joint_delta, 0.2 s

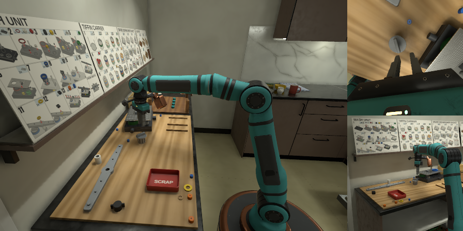R joints 19 14 81 0 85 119, 764 -241 124, 0 0 -100, 67 -74 0, 26. Camera 574 647 579, 1 -91 -42, -100 -2 2

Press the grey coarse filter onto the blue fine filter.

R478491533501476525500
